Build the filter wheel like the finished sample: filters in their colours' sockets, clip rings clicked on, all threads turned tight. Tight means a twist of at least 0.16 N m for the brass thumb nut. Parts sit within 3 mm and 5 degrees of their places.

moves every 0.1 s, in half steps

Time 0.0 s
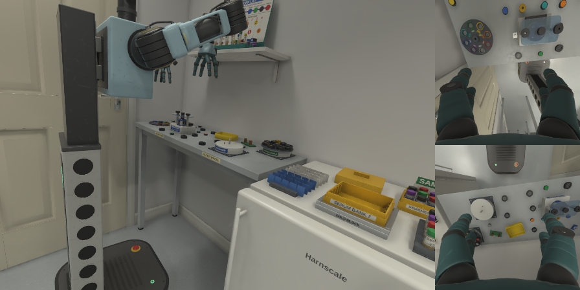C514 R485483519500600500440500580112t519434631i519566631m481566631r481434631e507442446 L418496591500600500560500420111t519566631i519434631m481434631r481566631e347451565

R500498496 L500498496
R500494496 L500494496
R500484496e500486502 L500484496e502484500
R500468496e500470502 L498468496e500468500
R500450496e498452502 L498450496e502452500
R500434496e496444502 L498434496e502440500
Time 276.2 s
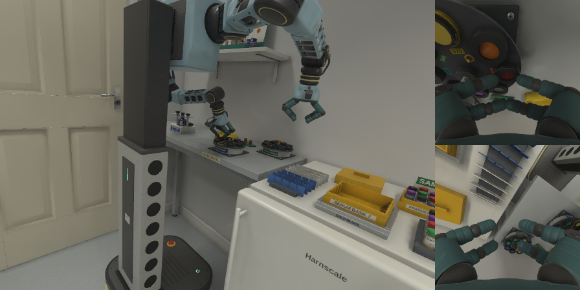C514 R577520440505599517404500528030t518477609i519523609m481522609r481477609e527450372 L516557514530591528431500572023t519519609i519480608m481492602r481505602e438511544

L479468512502502500500t500505500i500496500m500496500r500504500
L452472524t500506501i500494502m500489503r500513503
L421488539502504498500i500496501m500487505r500515505
L392508553502504498500i500498501m500488505r500514505
L374524558502506498500m500492504r500509504
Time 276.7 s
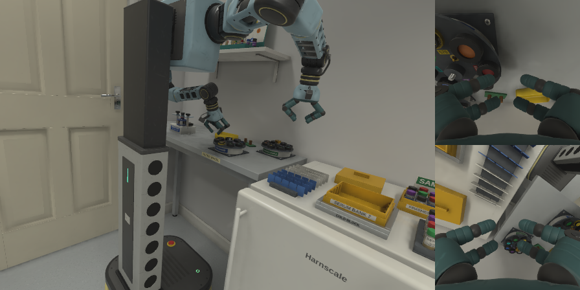C514 R577520440504599517404500528030t518477609i519523609m481522609r481477609e527450372 L507553519531591528432500574033t519525609i519475609m481480606r481519606e429510550

L367532561502506498500m500495503r500506503
L363536561
L363534563502506500500
L363532565502506500500
L363528567502506500500
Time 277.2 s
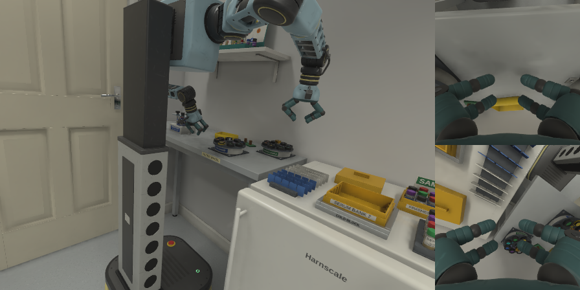C514 R577520440504599517404500528030t518477609i519523609m481522609r481477609e527450372 L481560531533590528435500576033t519525610i519475609m481476609r481524609e404498563

L363524569502506500500
L363520571502506500500
L364516575500508500500
L366510581500508500500
L371504587500508502500
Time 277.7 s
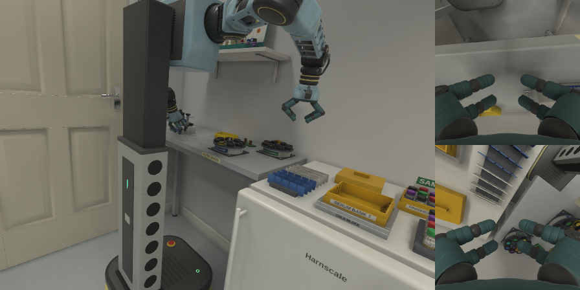C514 R577520440505599517404500528030t518477609i519523609m481522609r481477609e527450372 L456564545535590527439500579033t519525610i519475609m481476609r481524609e386474571

L375498592500508502500
L384492600498508504500
L396488605
L412486605498506504500
L434488602498506504500
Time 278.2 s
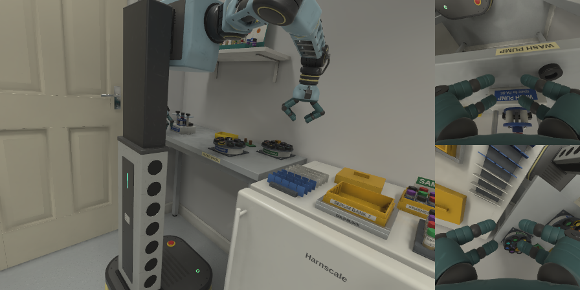C514 R577520440505599517404500528030t518477609i519523609m481522609r481477609e527450372 L434562564535590524443500582033t519525610i519475609m481476609r481524609e381449574

L453492594
L472502579498504502500
L485512561
L493518539
L498520522
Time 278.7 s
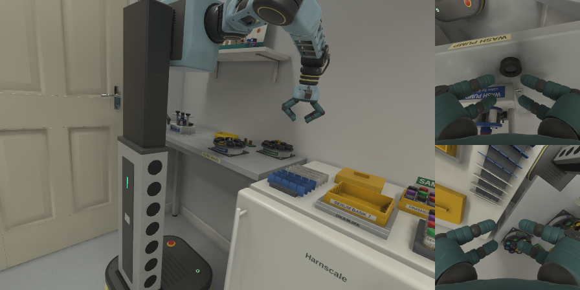C514 R577520440505599517404500528030t518477609i519523609m481522609r481477609e527450372 L428563579534591522445500584033t519525610i519475609m481476609r481524609e381442574

hold
hold
hold
hold
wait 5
L502500498
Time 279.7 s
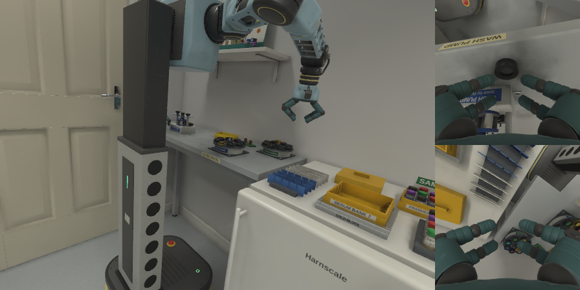C514 R577520440505599517404500528030t518477609i519523609m481522609r481477609e527450372 L428565580534591522445500583033t519525610i519475609m481476609r481524609e381444575

hold
hold
hold
hold
L496492496498500504500
L489484491495500510500
